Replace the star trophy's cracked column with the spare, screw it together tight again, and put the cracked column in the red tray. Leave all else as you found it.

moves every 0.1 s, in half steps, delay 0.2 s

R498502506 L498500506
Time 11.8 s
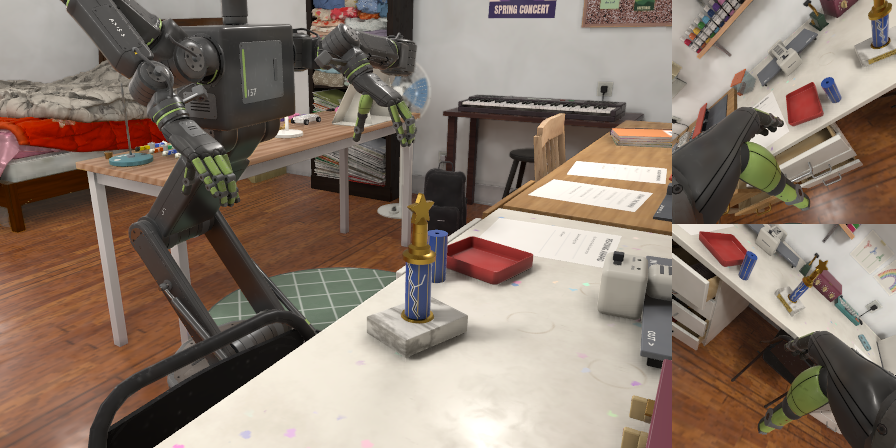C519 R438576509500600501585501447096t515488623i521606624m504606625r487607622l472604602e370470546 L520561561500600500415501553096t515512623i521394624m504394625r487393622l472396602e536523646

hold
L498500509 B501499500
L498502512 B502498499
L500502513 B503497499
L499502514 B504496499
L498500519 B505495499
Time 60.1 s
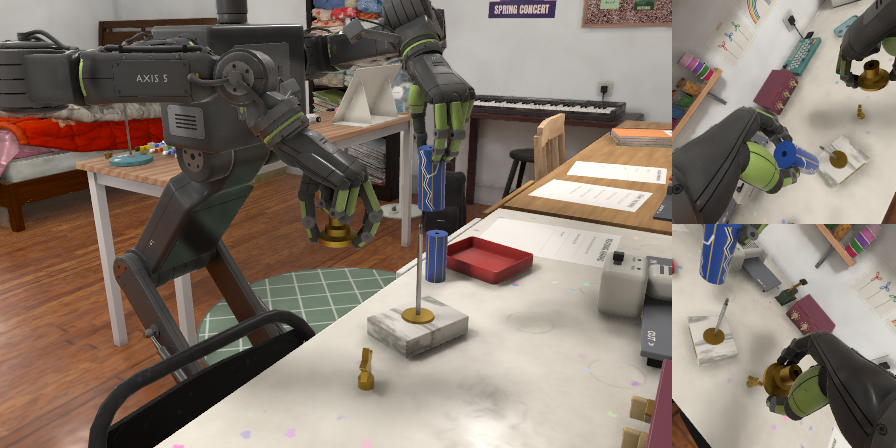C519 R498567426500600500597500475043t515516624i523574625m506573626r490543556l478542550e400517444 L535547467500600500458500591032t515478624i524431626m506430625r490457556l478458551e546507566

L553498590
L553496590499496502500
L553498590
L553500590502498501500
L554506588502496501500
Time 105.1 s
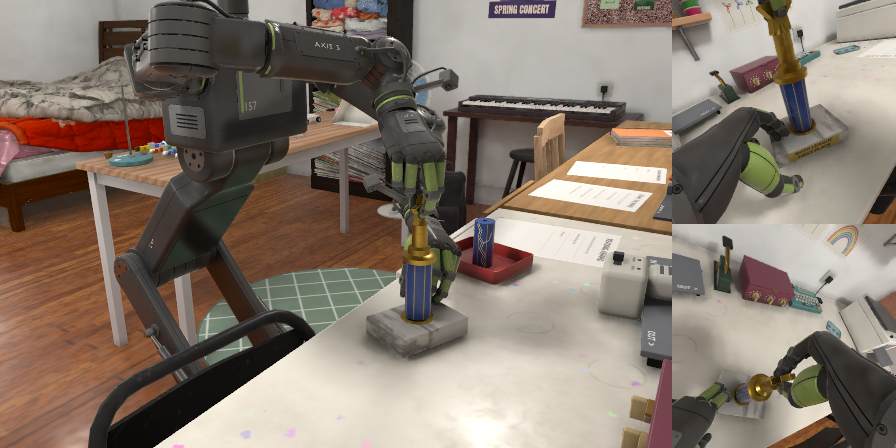C519 R528567454501600499532499405003t509539623i522552623m509561626r490543556l478542551e449507450 L531608471475587457451527583059t515490625i524417625m507415625r490460566l479460559e545561587

Rt499497500i500503500m499503500
Rt500496500i500504500m500504500 Lm499504500
Rt503485500i501516501m500512499r500500503l500499503
Rt505482500i500518501m498516498r500499504
Rt505487501i501514501m498510499r500498507l501498506
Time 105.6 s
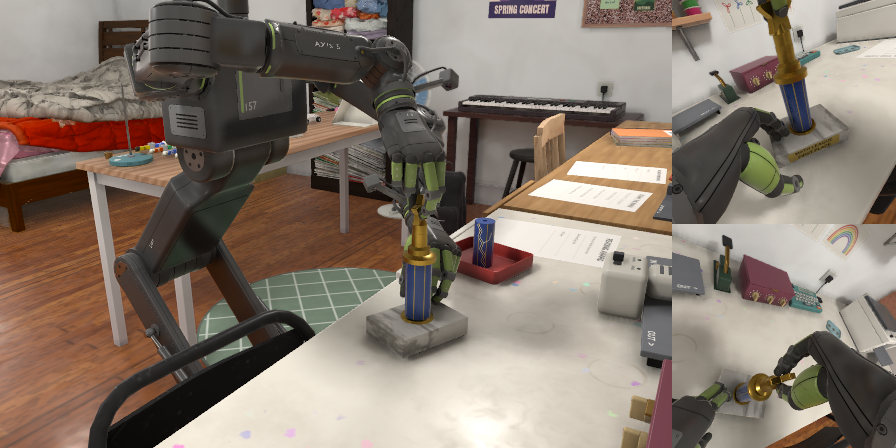C519 R528567454500600500532500405017t509532624i523559624m509568626r490543557l478541552e449507450 L530608471475587457451527583059t515490625i524417625m507415625r490460566l479460559e545561587

Rm498501500l501499503 Lm498505500
Rt502499500i501502500m499496500r500501503l500500503
Rt501500500i500501500r500500502l500500502
R500484503t501500500r500500502 L504498508
R499466502r500499502 L507486514
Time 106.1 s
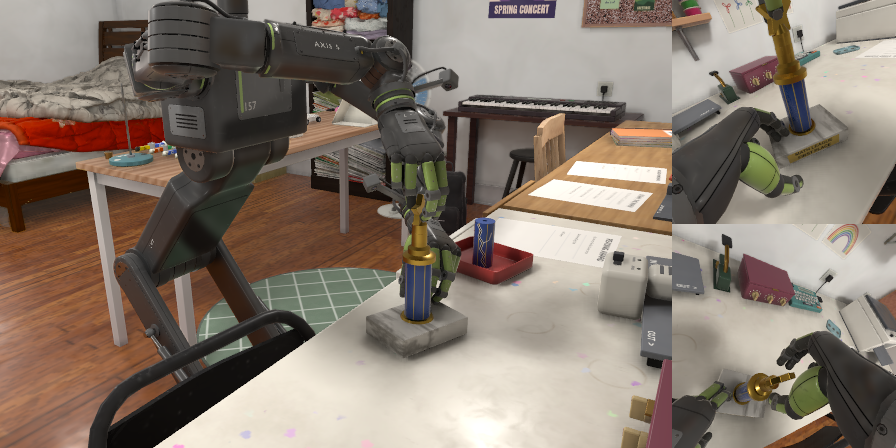C519 R528567454500600500532500405040t514519624i524573625m506575625r490541564l478540558e449507450 L530608471475587457451527583058t515490625i524417625m506416625r490460566l479460559e545561587

R491442498l501500501e490470502 L511462522m500504500
R479424494e479460501 L514438530m501499500
R451434481 L517426542m501497500
R421462467l500499501 L516424550
R406482457 L515428551m501498500
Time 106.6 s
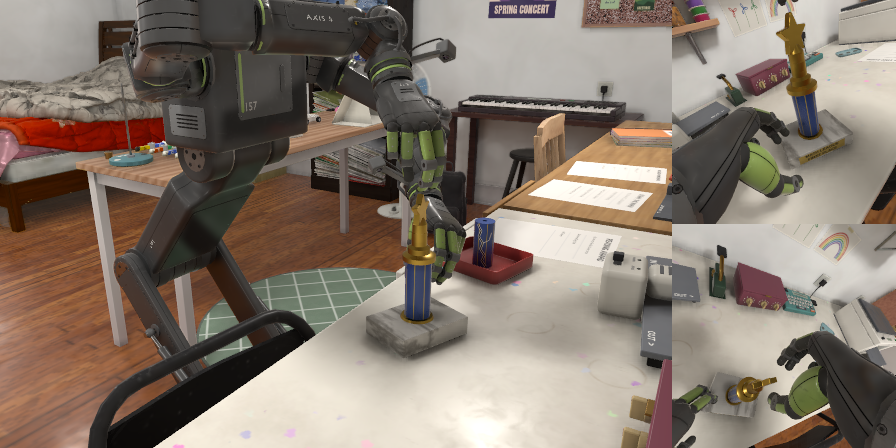C519 R524553452500600500532500405040t515519624i523574625m506575625r490540566l479540559e442500449 L534597478475588458451526583057t515490625i524417625m506419625r490460566l479460559e551554593

R409490456 L512436549
R429496467 L511452540
R452496479 L510466529
R476496491e474496500 L504482517
R491498498e493494502
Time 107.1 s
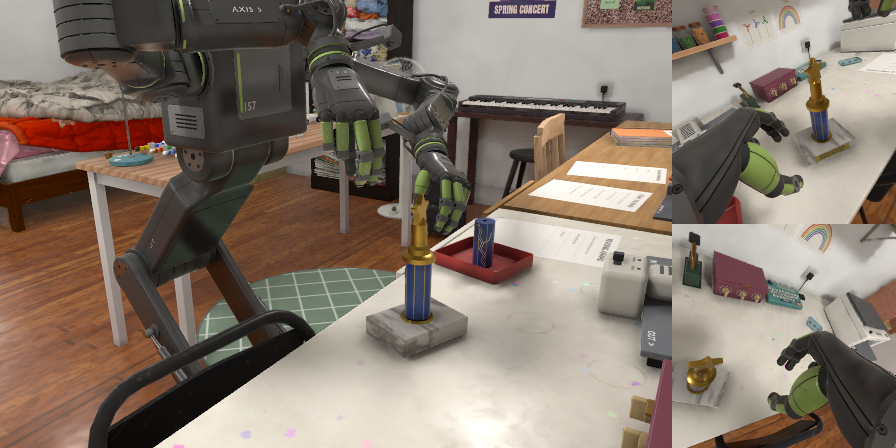C519 R503551442501600500532500405040t515519624i523574625m506575625r490540566l478539560e421503444 L537583489475588459451526583058t515490625i524417625m507417625r490460566l479460559e557544604

L500498503
hold
hold
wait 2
R501496506
hold
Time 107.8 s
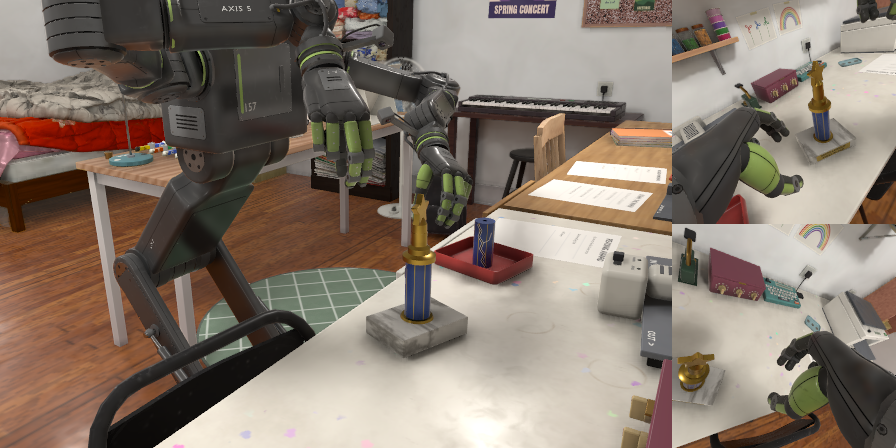C519 R502551441500600500532500405040t515519624i523574625m506575625r490540566l478539560e419502444 L537582490475588459451526583058t515490625i524417625m507417625r490460566l479460559e557543605

hold
hold
hold
hold
hold
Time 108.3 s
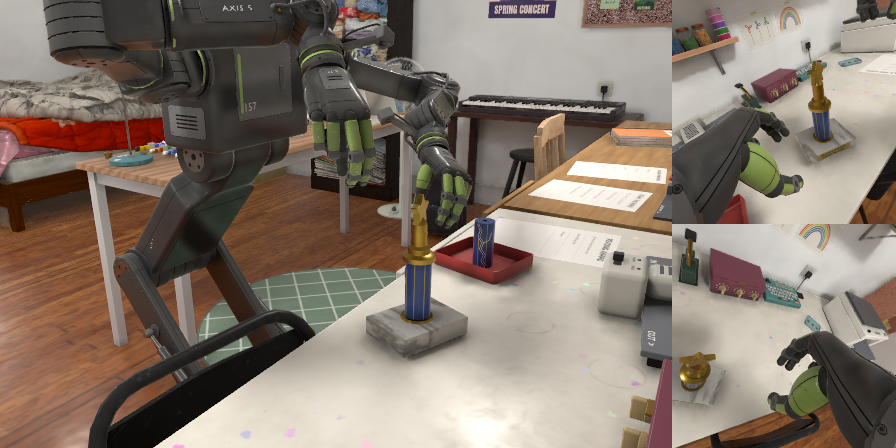C519 R502551442500600500532500405040t515519624i523574625m506575625r490540566l478539560e419502444 L538582490475588459451525583058t515490625i524417625m507417625r490460566l479460559e557543605

hold
hold
hold
hold
hold
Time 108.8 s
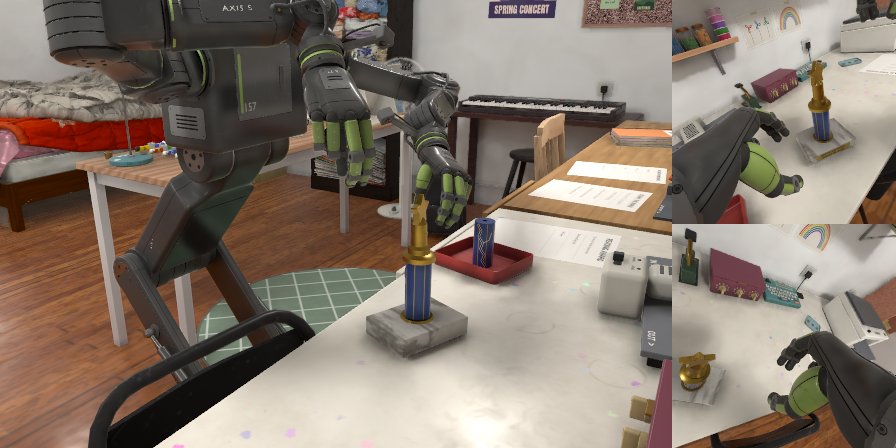C519 R502551442500600500532500405040t515519624i523574625m506575625r490540566l478539560e419502444 L537582490475588459451525583058t515490625i524417625m507417625r490460566l479460559e557543605

done
